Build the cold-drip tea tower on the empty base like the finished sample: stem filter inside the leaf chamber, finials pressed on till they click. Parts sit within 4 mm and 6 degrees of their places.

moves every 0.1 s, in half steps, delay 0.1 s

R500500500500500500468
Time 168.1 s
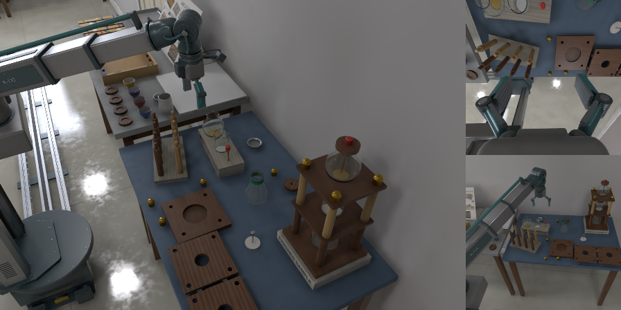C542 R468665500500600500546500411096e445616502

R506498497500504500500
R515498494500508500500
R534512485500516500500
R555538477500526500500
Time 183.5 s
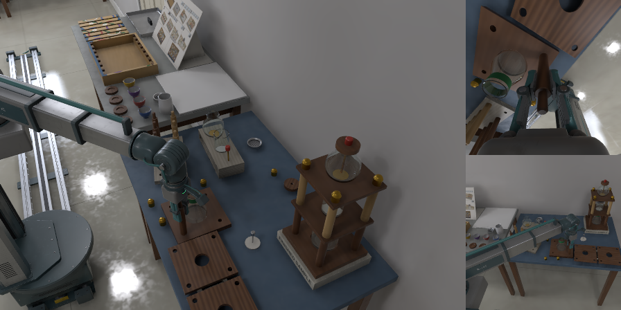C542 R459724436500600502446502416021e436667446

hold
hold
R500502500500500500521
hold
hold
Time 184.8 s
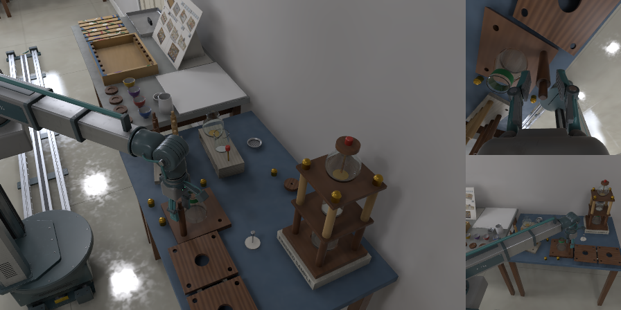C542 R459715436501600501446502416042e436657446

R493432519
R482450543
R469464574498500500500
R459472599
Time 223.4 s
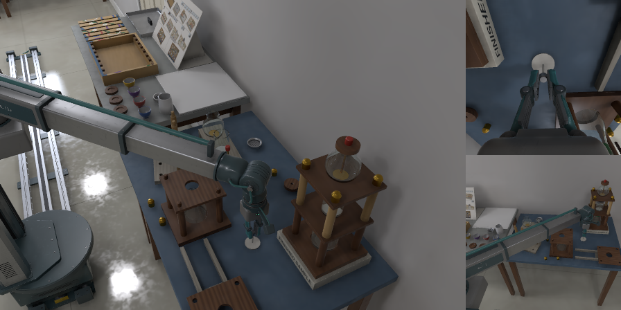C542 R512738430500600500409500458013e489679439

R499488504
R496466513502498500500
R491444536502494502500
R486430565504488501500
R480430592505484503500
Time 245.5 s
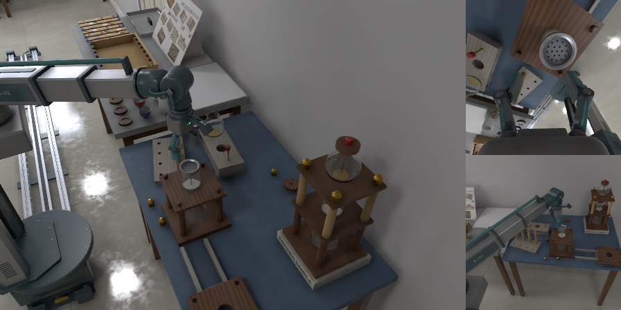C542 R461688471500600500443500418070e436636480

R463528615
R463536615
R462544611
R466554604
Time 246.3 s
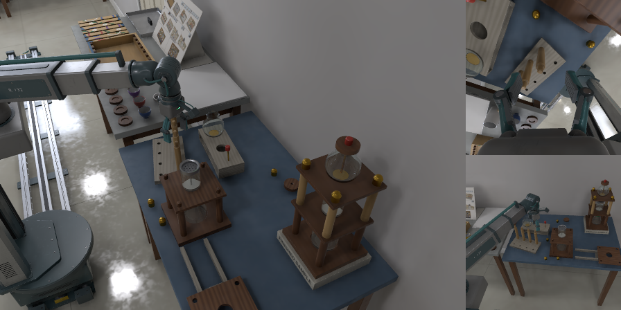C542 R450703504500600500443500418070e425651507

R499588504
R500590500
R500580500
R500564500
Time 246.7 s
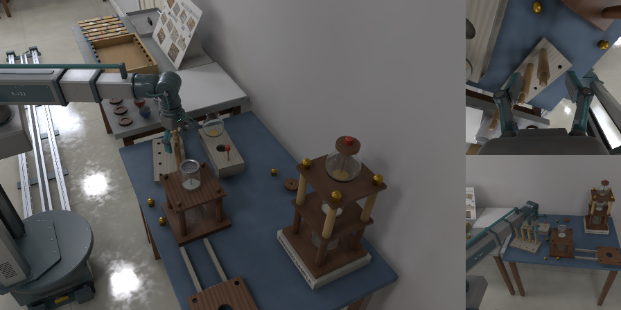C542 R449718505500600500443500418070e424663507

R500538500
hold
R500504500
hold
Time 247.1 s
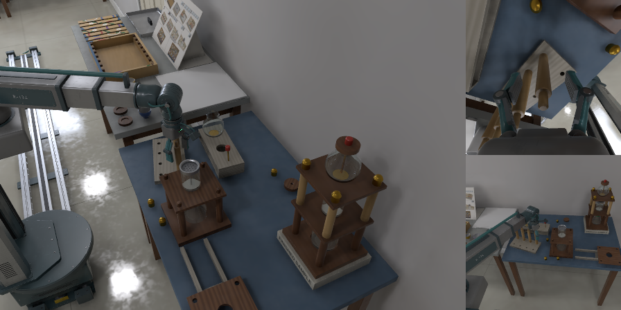C542 R449725505500600500443500418070e424667507

hold
R500500500500500500460
R500500500500500500460
R500500500500500500460
R500500500500500500460
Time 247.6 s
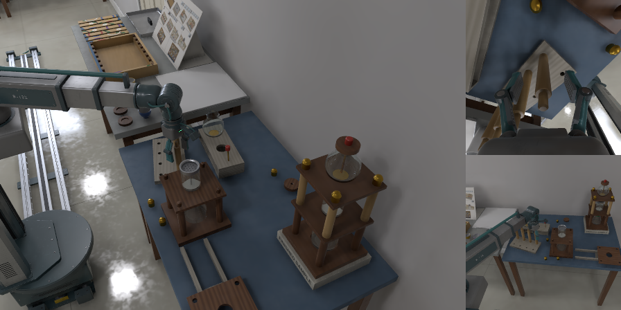C542 R449725505500600500443500418058e424667507

R500500500500500500460
R500500500500500500470
hold
hold
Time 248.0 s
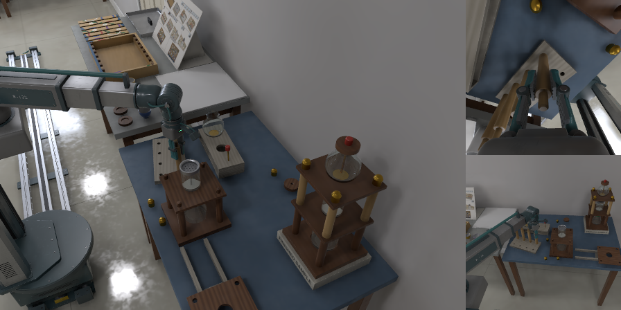C542 R449725505500600500443500418021e424667507

hold
R500500500500500500492
R500484500
R500458498
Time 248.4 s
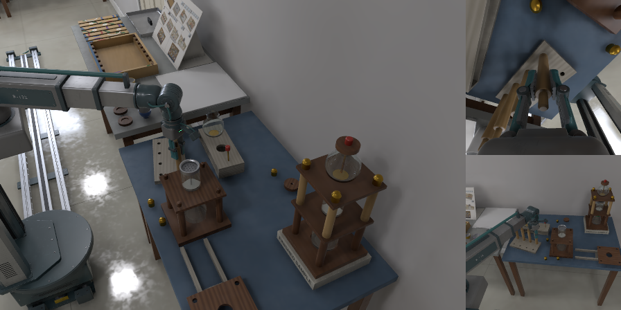C542 R449724505500600500443500418021e424667507

R498426488
R497400468
R495390444
R494390424
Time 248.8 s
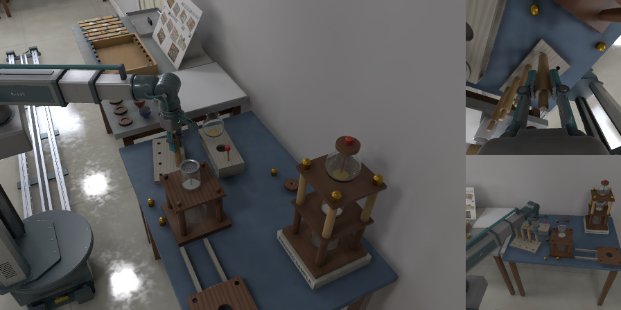C542 R449710501501600500443500418021e424654504

R492396408
R490402398
R491408392
R495412389
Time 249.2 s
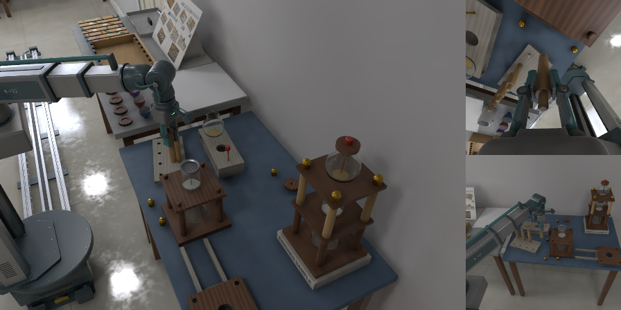C542 R447692485500600501443501418021e423640490

R500420385
R506430380
R515446374498500502500
R527464370
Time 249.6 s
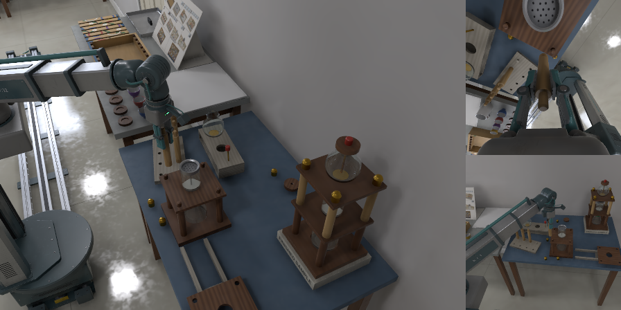C542 R448681467500600501443501418021e424631477

R538484369
R547502371
R547522387
R541536413
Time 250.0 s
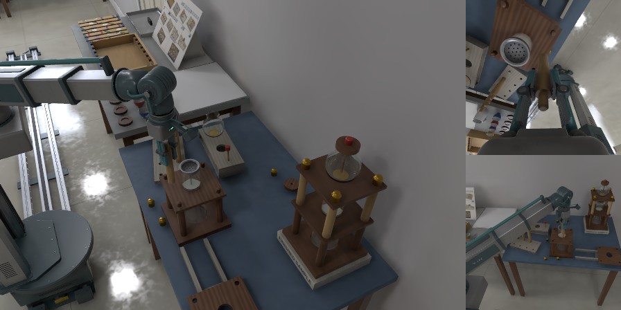C542 R455679443499600500443500418021e434628453

R528536443
R514524472
R504510489
hold
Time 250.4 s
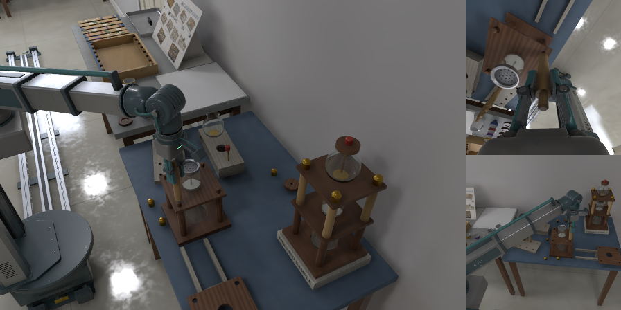C542 R459684436499600500443500418021e437632447

hold
hold
R498510500500500498500
R498518500
R498530500
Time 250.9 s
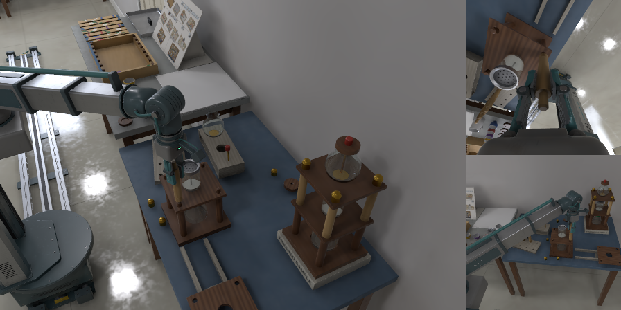C542 R459685436500600500443500418021e437633447

R500532500500500498500
R500530502
R500524500
hold
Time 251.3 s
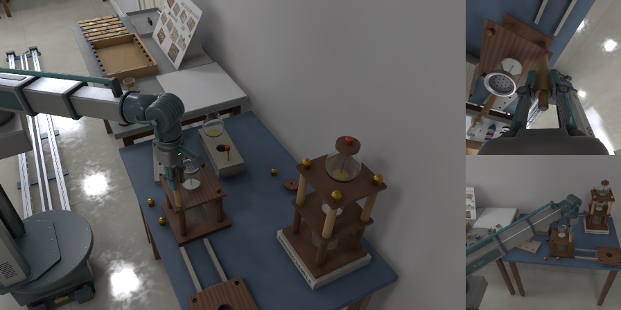C542 R459690436501600500443500418021e436637447

R500508500
hold
hold
R500502500500500500521
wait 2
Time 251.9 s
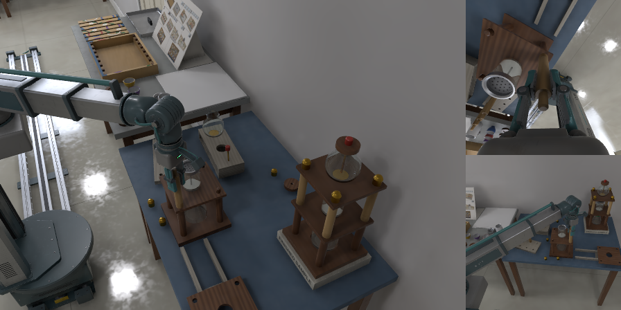C542 R459691436501600499443500418021e436638447

hold
hold
hold
R500478500
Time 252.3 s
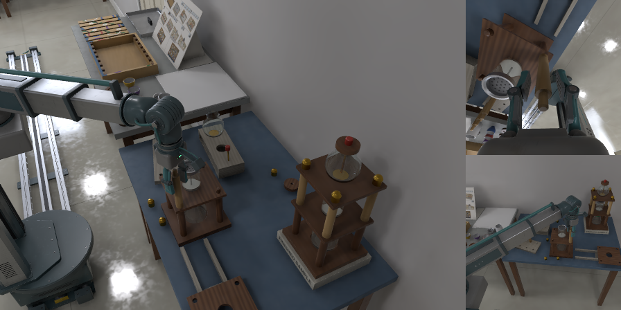C542 R459691436501600499443500418042e436638447

R500442500
R500412500
R500404500
R498416512
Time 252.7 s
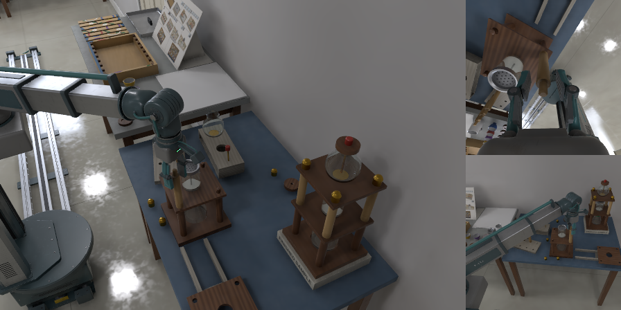C542 R459682436501600499443500418042e436628447

R497436531
R491460562
R488484593
R484506618
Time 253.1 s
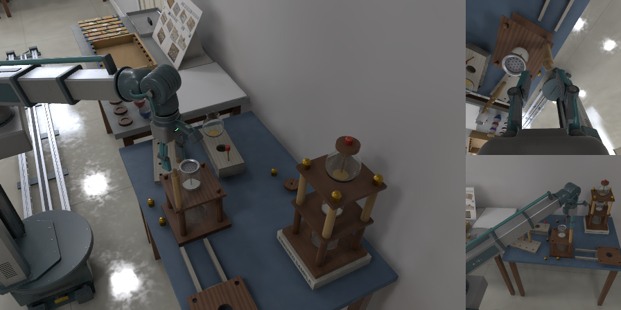C542 R458671442501600499443500418042e435621455

R481520628
R478534631
R477542629
R477548627
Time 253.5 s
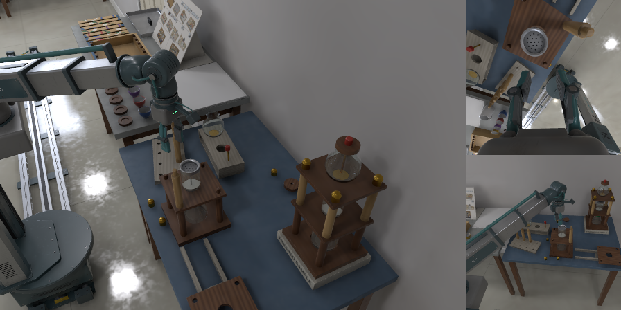C542 R455675464501600499443500418042e430625474

R479552625
R478556623
R480558622
R480558622
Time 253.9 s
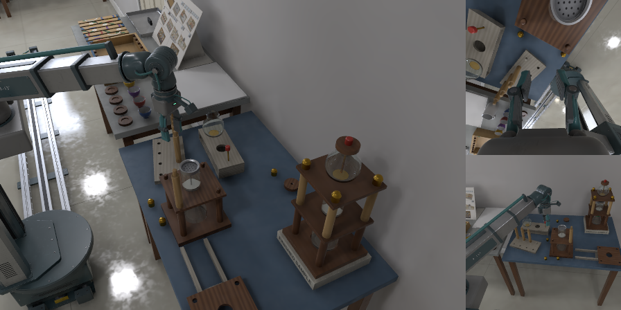C542 R451684485501600499443500418042e426633493

R482560622502500502500
R484562622
R486564620
R488564607
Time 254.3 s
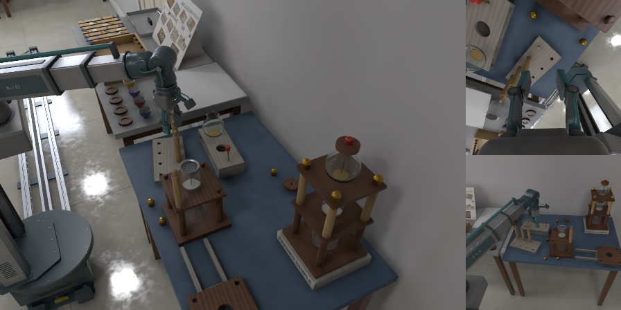C542 R448694506500600499443500418042e423643510

R491562584
R494566556
R496574529
R500582512
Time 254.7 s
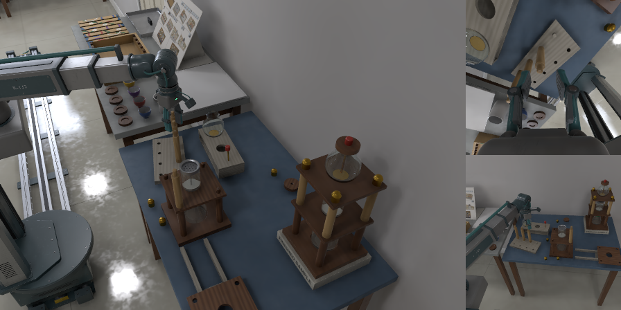C542 R446705519500600500443500418042e421652520

R501590504
R500584500
R500572500
R500552498
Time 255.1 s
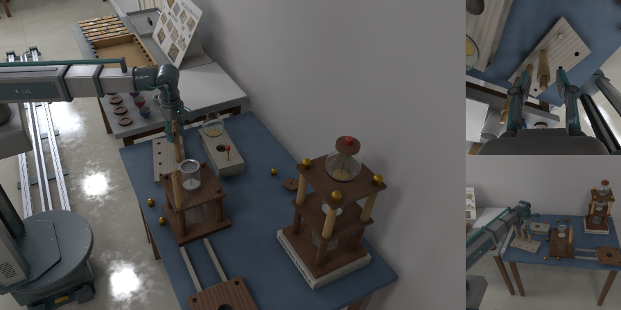C542 R446720520500600500443500418042e421664520

hold
hold
R500502500
hold
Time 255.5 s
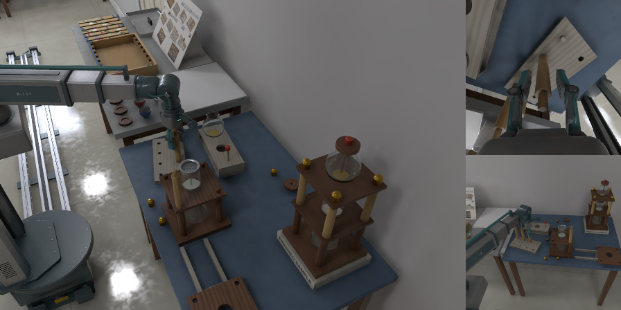C542 R446725520500600500443500418042e421667520

hold
R500500500500500500472
hold
hold
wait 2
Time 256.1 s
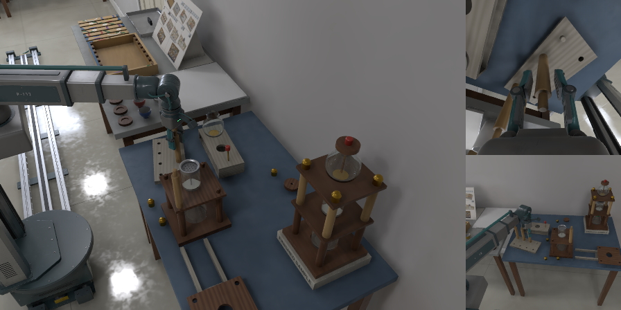C542 R446725520500600500443500418024e421667520

hold
hold
hold
R500486500500500500492
R500460500
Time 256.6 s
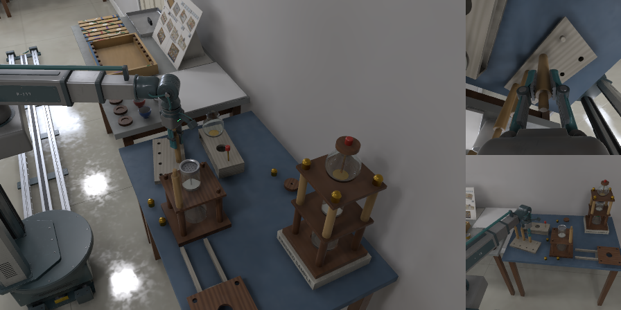C542 R446725520500600500443500418021e421667520

R504430489
R512406472
R522398448
R531402428
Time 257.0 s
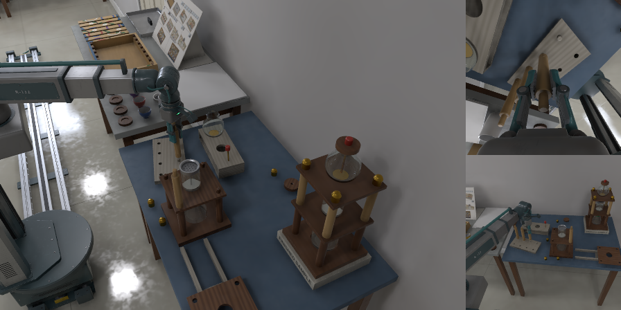C542 R448713517500600500443500418021e423655517

R541412411
R548420404
R555426400
R560428402
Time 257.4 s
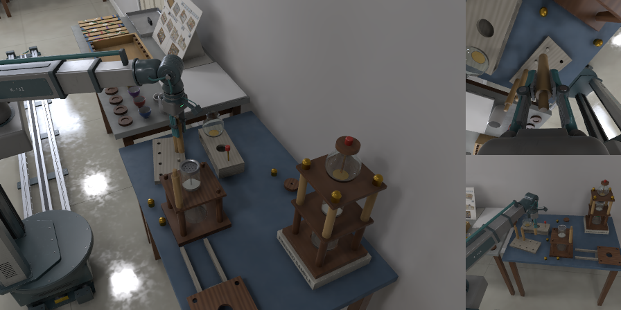C542 R455698503500600500443501418021e431643503

R566430405
R573434408
R574442406
R573454398
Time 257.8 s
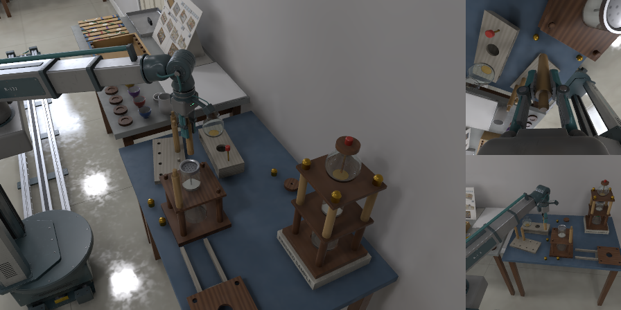C542 R466686487500600500443500418021e443633489

R570466392
R567478384
R563488383
R559500382
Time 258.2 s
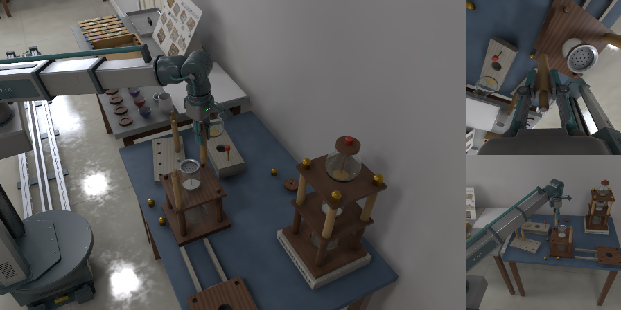C542 R478681468500600500443500418021e456629472

R549510395
R538522417
R524524448
R512516472
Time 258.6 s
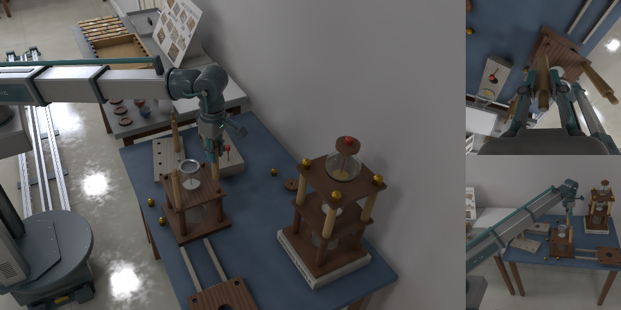C542 R486682451500600500443500418021e463631458

hold
R500500498
hold
hold
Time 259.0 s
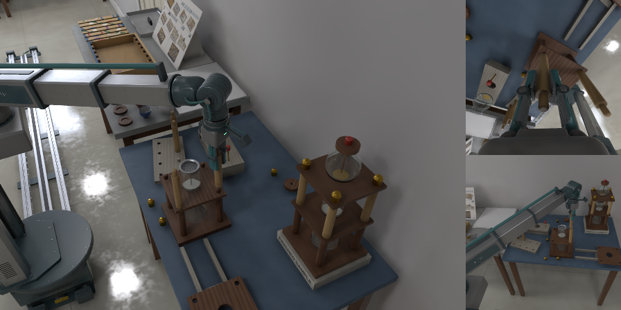C542 R487684449500600500443500418021e464631457

R498510502498500500500
R498520502
R498530502
R500534500
R500532500
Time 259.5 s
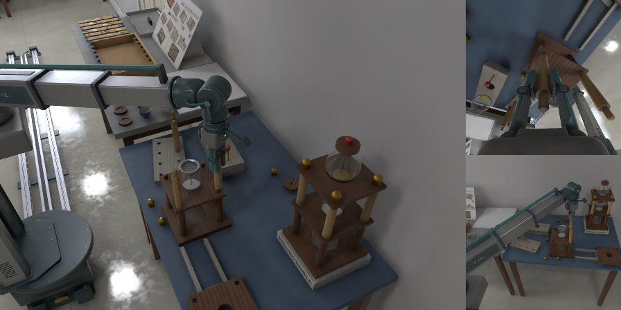C542 R487687449500600499443499418021e463635458

R500526500
hold
R500506500
hold
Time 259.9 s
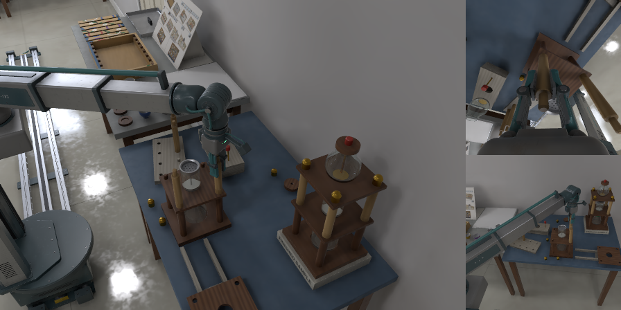C542 R487691449500600499443499418021e463638458

hold
R500502500500500500521
hold
hold
hold
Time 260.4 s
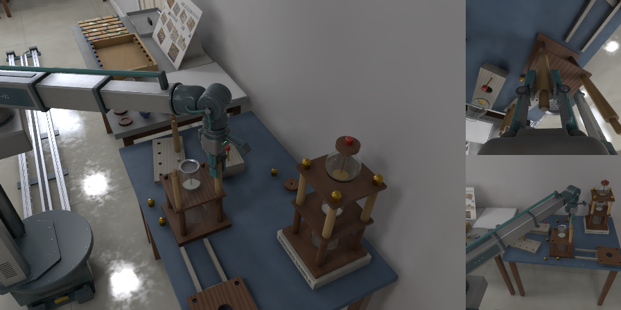C542 R487692449500600499443499418033e463638458

hold
hold
R500478500
R500442500
